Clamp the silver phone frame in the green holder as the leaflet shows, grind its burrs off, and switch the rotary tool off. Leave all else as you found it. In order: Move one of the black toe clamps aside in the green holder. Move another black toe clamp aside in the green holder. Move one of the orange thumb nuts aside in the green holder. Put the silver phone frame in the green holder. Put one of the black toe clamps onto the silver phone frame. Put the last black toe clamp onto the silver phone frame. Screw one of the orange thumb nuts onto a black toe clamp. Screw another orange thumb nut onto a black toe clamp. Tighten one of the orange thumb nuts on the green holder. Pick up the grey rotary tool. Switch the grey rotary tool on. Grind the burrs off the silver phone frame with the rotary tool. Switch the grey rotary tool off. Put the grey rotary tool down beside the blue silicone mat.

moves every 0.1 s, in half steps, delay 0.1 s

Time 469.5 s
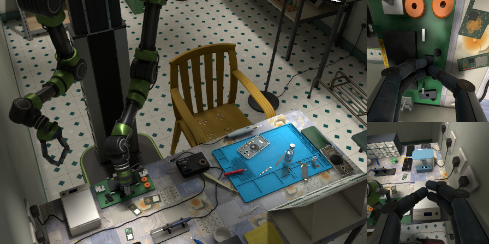C546 R388783471535558426410500457000t500495641i512503645m488503645e381763585 L444840481496600509537509408003t500509644i512490646m488490646e461753571

Rt500514491i500487492m500487492 L501476502
Rt500507496i500492496m500492496 L500470500
Rt500501499i500497499m500497499 L501466502
Rt500496502i500502501m500502501 L501472502
Rt500492504i500506503m500506503
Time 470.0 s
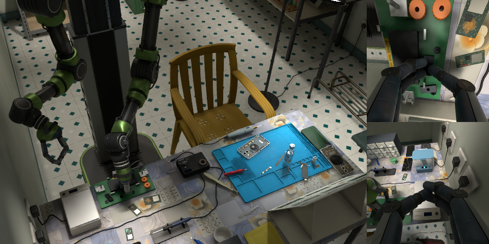C546 R388783471535558426410500457000t500499639i512500644m488500644e381763585 L444836481496600508537509408003t500509644i512490646m488490646e462754573

Rt500492504
Rt500493503
Rt500500501i500499499m500499499
Rt500515493i500488494m500488494
Rt500526484i500479488m500479488 L503488501
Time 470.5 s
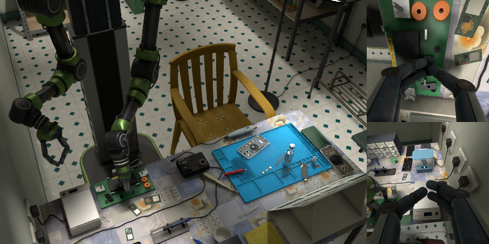C546 R388783471535558426410500457000t500492643i512504646m488504646e381763585 L444834481496600508537509408003t500509644i512490646m488490646e462754573

Rt500524484i500480488m500480488 L512468502501498497500
Rt500515490i500486492m500486492 L523458499501496497500
Rt500507496i500492496m500492496 L538472498501492497500
Rt500501499i500497499m500497499 L542500498500492500500
Rt500496502i500502501m500502501 L536524499
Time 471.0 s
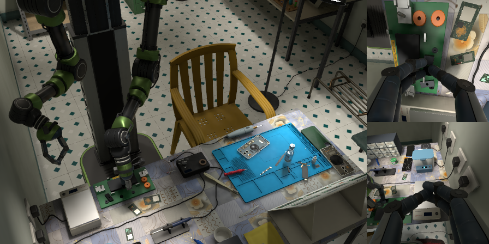C546 R388783471535558426410500457000t500499639i512500643m488500643e381763585 L447829481497600509539509408003t500509644i512490646m488490646e463755574

Rt500492504i500506503m500506503 L523530499500496500500
L511520500
L505508502500498500500
Rt500499500i500499499m500499499
Rt500514493i500488494m500488494
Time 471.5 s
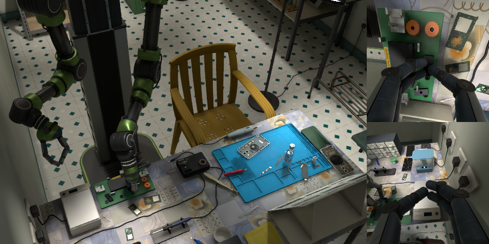C546 R388783471535558426410500457000t500491643i512505647m488505647e381763585 L451833480497600509542510410003t500509644i512490646m488490646e464755573

Rt500525485i500479488m500479488
Rt500524484i500480488m500480488
Rt500515491i500487493m500487493 L501500502
Rt500507496i500493496m500493496 L500502500
Rt500501499i500498499m500498499 L498506501498498501500
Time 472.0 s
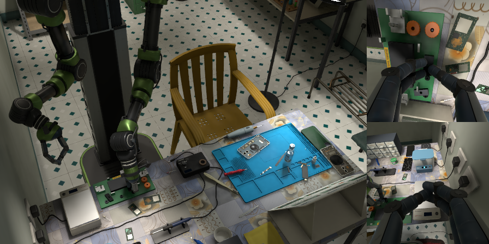C546 R388783471535558426410500457000t500500639i512500643m488500643e381763585 L452833481496600509542510410003t500509644i512490646m488490646e464755573

Rt500495502i500503501m500503501 L499508503
Rt500492504i500506503m500506503 L499512503
L501512502
L501514502
Rt500501500i500499499m500499499 L501514502
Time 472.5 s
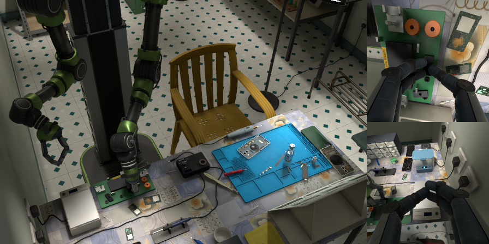C546 R388783471535558426410500457000t500493642i512505646m488505646e381763585 L451836480496600508543509410003t500509644i512490646m488490646e464754573

Rt500514493i500488494m500488494 L501514504
Rt500525485i500479488m500479488 L501512502
Rt500524484i500479488m500479488 L501512504
Rt500515490i500486492m500486492 L501510502
Rt500507496i500492496m500492496 L501508502
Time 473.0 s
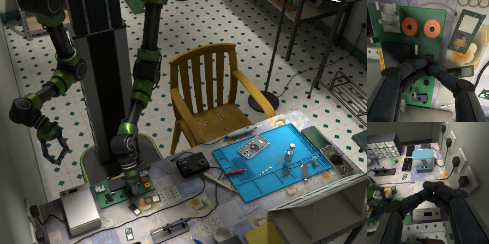C546 R388783471535558426410500457000t500500639i512500643m488500643e381763585 L451839480496600508543509410003t500509644i512490646m488490646e464754572

Rt500501499i500497499m500497499
Rt500496502i500502501m500502501
Rt500492504i500506503m500506503
hold
hold
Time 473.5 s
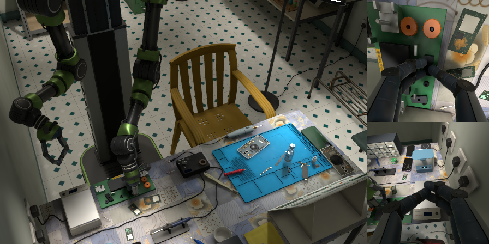C546 R388783471535558426410500457000t500496641i512502645m488502645e381763585 L451839480496600508543509410003t500509643i512490646m488490646e464754571

Ri500501500m500501500 L501498502
Rt500500501
Rt500501500i500499499m500499499
hold
Rt500508497i500494498m500494498 Li500505498
Rt500519490i500485492m500485492 Lt500497499i500502499m500503499
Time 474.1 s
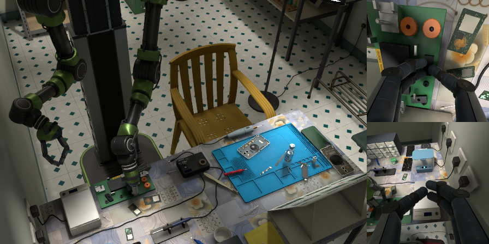C546 R388783471535558426410500457000t500491644i512505646m488505646e381763585 L451839480496600508543509410003t500509643i512490646m488490646e464754571

Rt500527482i500477487m500477487 Lt500504501i500498500m500498500
Rt500519488i500484491m500484491 Lt500507502i500495501m500495501
Rt500510494i500490495m500490495 Lt500508502i500494501m500494501
Rt500503498i500496498m500496498 L501500502t500507502
Rt500497501i500501500m500501500 Lt500503501i500498500
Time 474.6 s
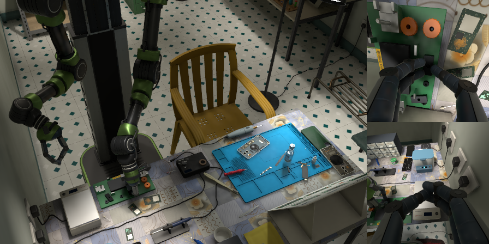C546 R388783471535558426410500457000t500500640i512499644m488499644e381763585 L451839480496600508543509410012t500515645i512486646m488486647e464754571

Rt500492503i500505502m500505502
Rt500493503i500505502m500505502 L501496502t500499500
L501486502
L499476503
Rt500505498i500496498m500496498 L493462498
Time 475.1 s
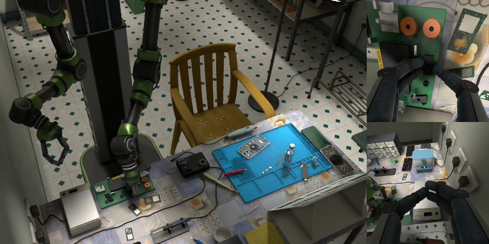C546 R388783471535558426410500457000t500492643i512504646m488504646e381763585 L451839480496600508543509410016t500517646i512484646m488484647e464754571

Rt500518490i500485492m500485492 L488456496
Rt500527482i500477486m500477486 L488466498
Rt500521486i500482489m500482489 L494480500
Rt500512493i500489494m500489494
Rt500505498i500494498m500494498
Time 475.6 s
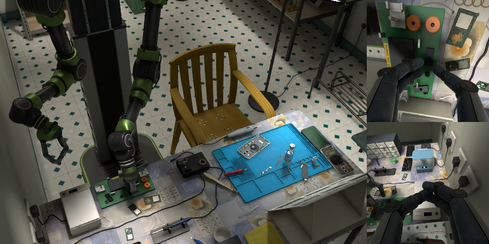C546 R388783471535558426410500457000t500500639i512499643m488499643e381763585 L450832480496600508543509410016t500517646i512484646m488484647e464754573

Rt500500501i500499500m500499500
Rt500494503i500503502m500503502 Lt500499500m500502500
Rt500492503i500505502m500505502 L496488501500492500500i500501500
Ri500505502m500505502 L492474501500478500500
L487464499500452500500
L487464499500422500500i500501500
